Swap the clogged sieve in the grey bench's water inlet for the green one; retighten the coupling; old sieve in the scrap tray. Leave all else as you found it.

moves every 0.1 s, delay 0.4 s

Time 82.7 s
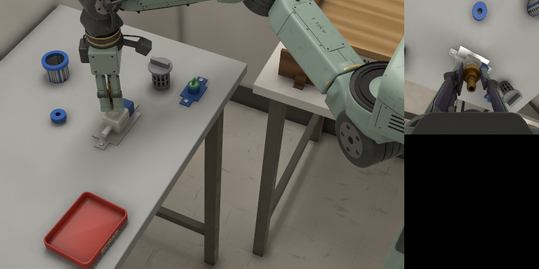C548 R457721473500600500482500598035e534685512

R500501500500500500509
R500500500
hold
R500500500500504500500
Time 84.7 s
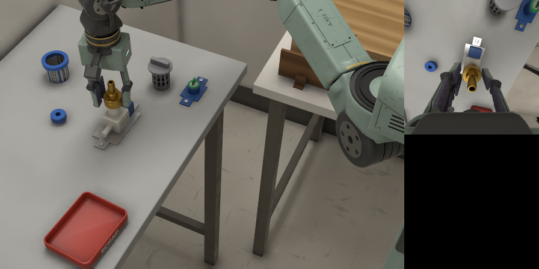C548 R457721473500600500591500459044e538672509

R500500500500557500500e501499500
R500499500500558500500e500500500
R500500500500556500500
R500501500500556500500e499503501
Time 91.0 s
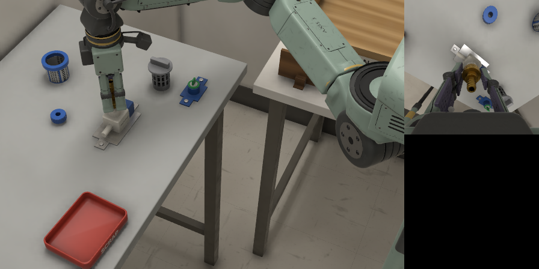C548 R457721473500600500478500598043e535683512

R500500500500556500500
R500499500500558500500e505483497
R500500500500558500500
R500500500500558500500
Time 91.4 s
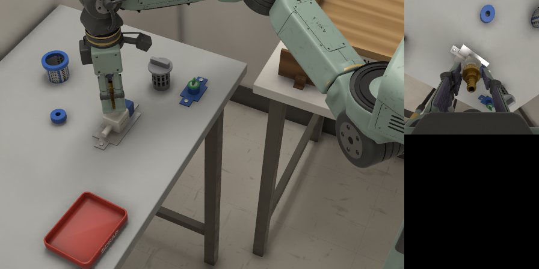C548 R457721473500600500499500600044e536681512

R500500500499558500500
R500500500499558500500
R501500500500559500500e502496499
R500500500500557500500
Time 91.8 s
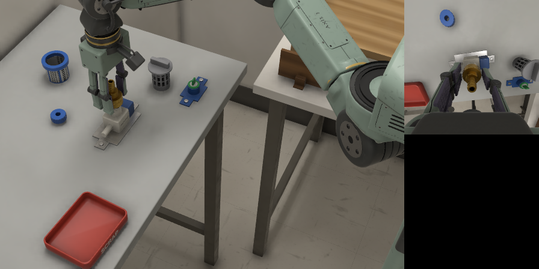C548 R457721473500600501572500569044e537675510

R500500500500557500500e500504501
R500499500500557500500
R500500500500557500500e500503501
R500499500500557500500e500501501
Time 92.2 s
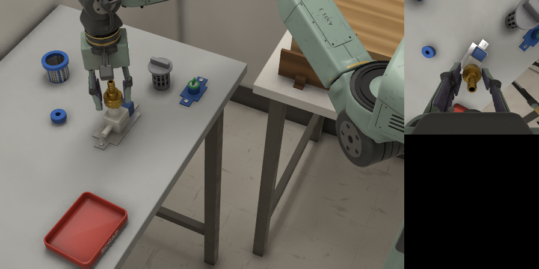C548 R457721473500600500600500492044e538672509

R500501500500558500500e500501501
R500500500500559500500e500501501
R500500500500557500500
R500500500500558500500e499503501
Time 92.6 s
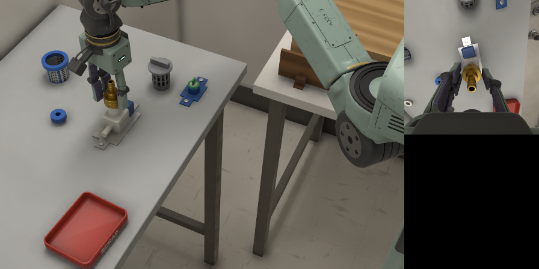C548 R457721473500600500563500422044e538672509

R500500500500557500500
R500501500500557500500e501498499
R500500500501558500500e500500500
R500500500500559500500
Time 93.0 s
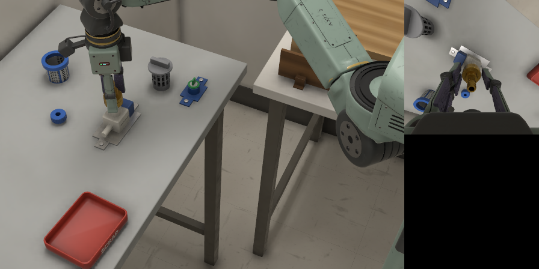C548 R457721473500600500485500401044e538672509

R499500500500558500500e499501500
R500499500500555500460e499502500
R500500499500534500460
R500500500500512500460
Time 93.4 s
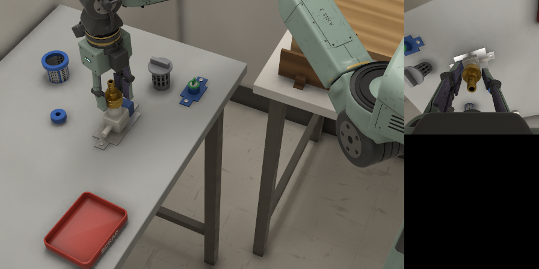C548 R457721473500600500418500443044e539671509

R500500500500501500460
hold
hold
hold
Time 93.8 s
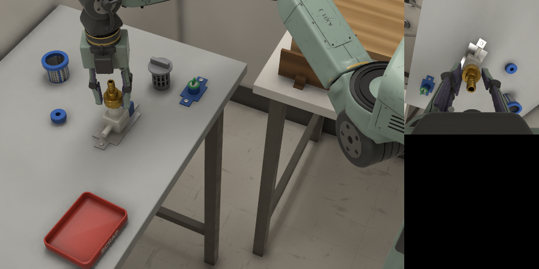C548 R457721473500600500400500502037e538672509

hold
R500500500500477500500
R500500500500454500500
R500500500500443500500
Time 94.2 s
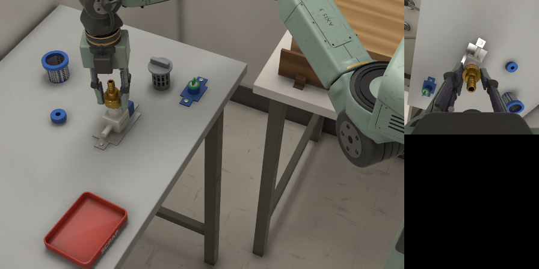C548 R457721473500600500400500502035e538672509

R500500500500442500500
R500500500500442500500
R500500501500442500500
R500500501500443500500
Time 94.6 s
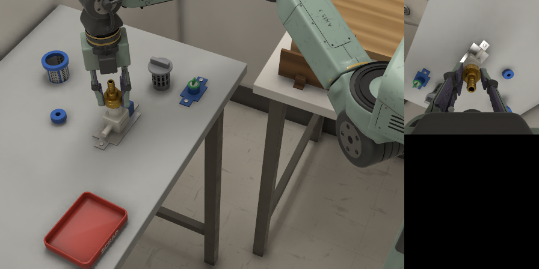C548 R457721473500600500408500462035e537675510

R499500500500442500500e498503500
R499500500500441500500
R499500500500443500500
R499500500500444500500e500497499
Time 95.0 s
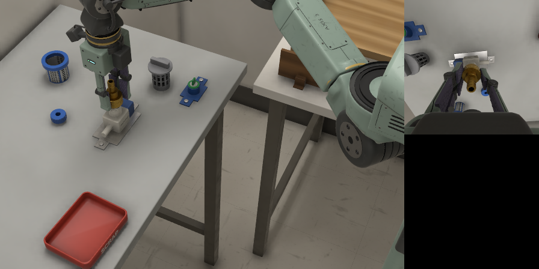C548 R457721473500600500465500406035e536681511

R499500500500443500500
R499500500500443500500e499501500
R499500500500443500500e501496499
R499500500500442500500
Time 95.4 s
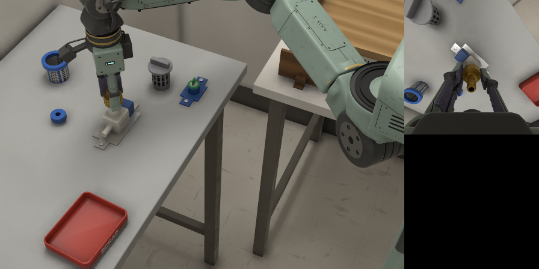C548 R457721473500600500546500411035e535682512

R499499500500443500500
R499499500500442500500e501496499
R499498500500443500500
R499498500500443500500e498500499
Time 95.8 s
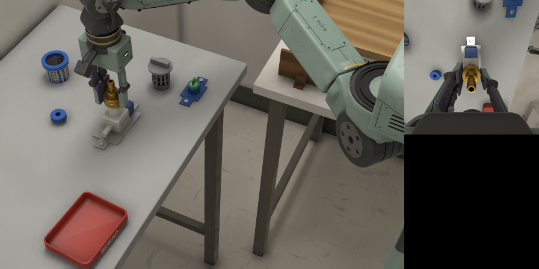C548 R457721473500600500596500472035e536681511

R499497499500447500500e501495499
R500498499500466500500e503489498
R500499500500487501500
hold
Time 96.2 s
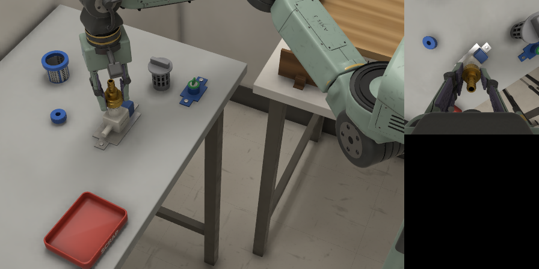C548 R457721473500600500585500552035e535682511

R500499500500500500500
R500498499
R500491500
R501483500500503500500
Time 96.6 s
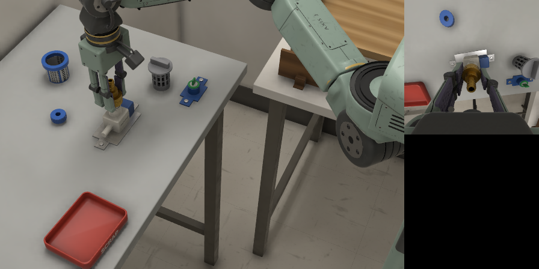C548 R457720473500600500558500581035e536679511

R508477496500509500500
R517477491500516500500
R526485487500519500500
R530495485500520500500
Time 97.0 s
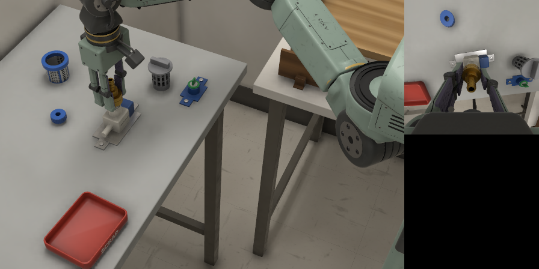C548 R457718473500600500558500581035e536677510

R531506484500520499500
R529514485499520499500
R522523489499520499500
R514531493500520500500
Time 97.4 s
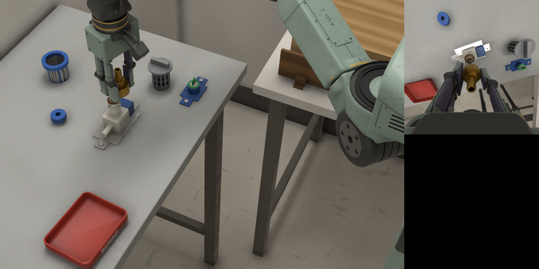C548 R464710469499600500575500566035e542672511

R507536497500520500500
R503536499500520500500e499522509
R501536500499520500500e497525509
R500533500499517500500
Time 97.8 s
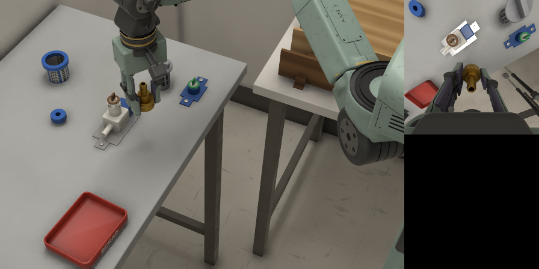C548 R475717463500600500591500542035e549671514

R500526500500511500500
R500516500
R500507499500501500500
R500502500
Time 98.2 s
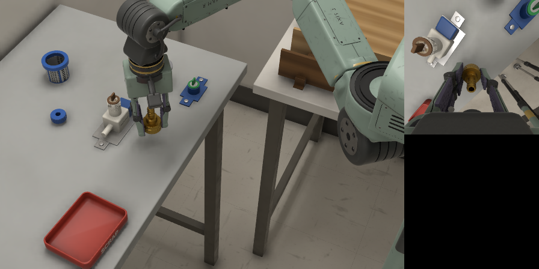C548 R476733463500600500599500515035e548679517

hold
hold
R500500500
hold
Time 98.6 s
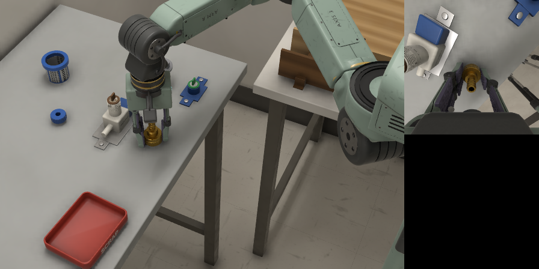C548 R476738463500600500600500508035e548680517

hold
hold
R500500500500500500515
hold
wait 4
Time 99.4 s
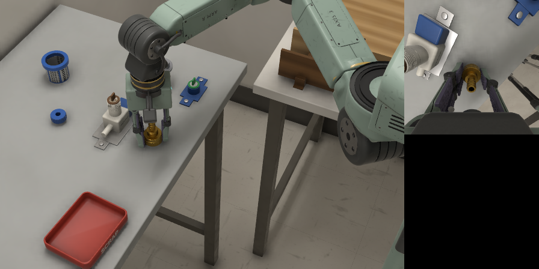C548 R476738463500600500600500508037e548680517

R500497500
R500489500
R500477500500502500500
R500462500500508500500
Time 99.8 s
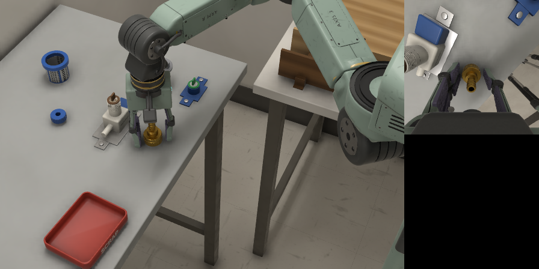C548 R476738463500600500600500508050e548680517

R497452501500515500472
R491448505500518500500
R480455510500518500500e487488489
R465470517500519500500e476499489
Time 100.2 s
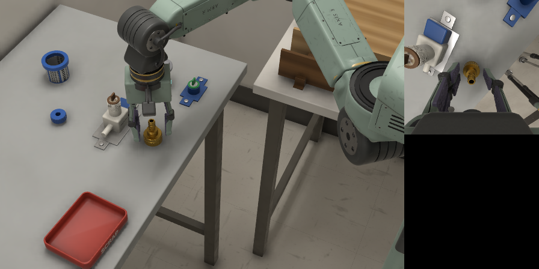C548 R476729463500600500600500503050e549676516

R458491521500518500500e472505489
R461510520500517500500
R473521515501513500500
R486523508501507500500
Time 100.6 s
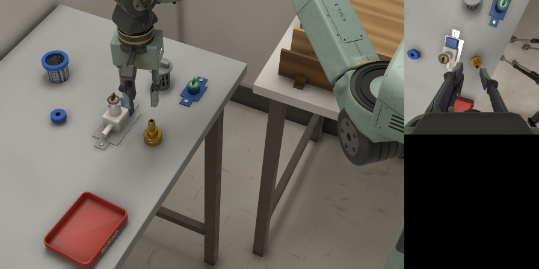C548 R468711467500600500597500478026e545670511

R495517502501503501500
R499509500
hold
hold
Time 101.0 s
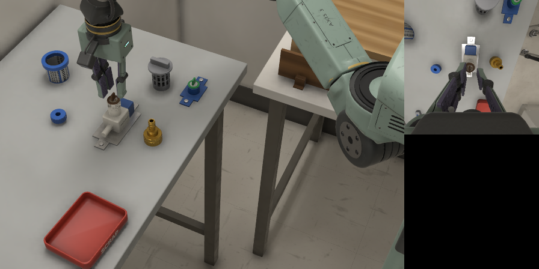C548 R457717473501600500592499460022e537673509

hold
hold
R500500500500500500478
hold
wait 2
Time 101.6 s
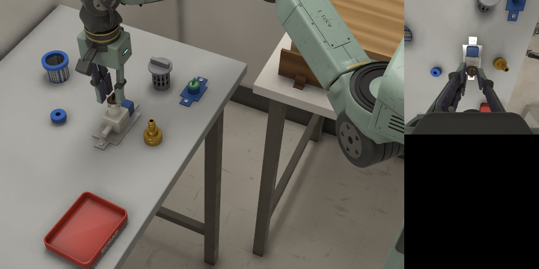C548 R456719473500600501591500459022e538674509

hold
hold
hold
hold
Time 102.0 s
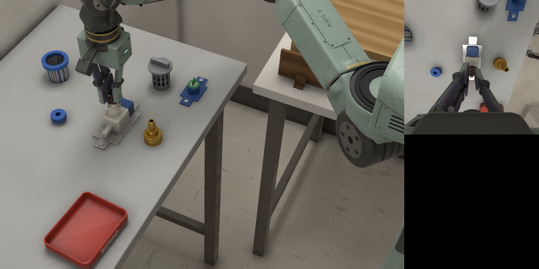C548 R457719473500600501591500459004e538674509

R500498500
R500491500
R500484496
R499478487
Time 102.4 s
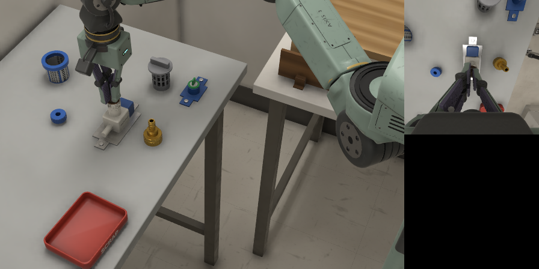C548 R456719473500600501591500459003e538674509

R498479474
R496486460
R495495451
R494500446
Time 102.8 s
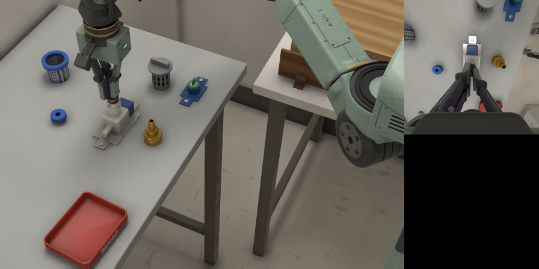C548 R456713471500600500591500459003e537671508

R494500447
R494500447e471505478
R495500447499500500500e470509477
R495501448e472505474
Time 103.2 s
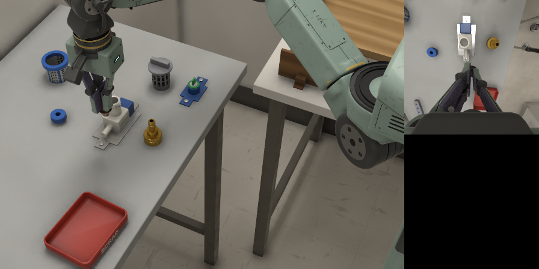C548 R454710452500600501591500459003e529667500

R495503446
R495508448
R495517454
R496528467
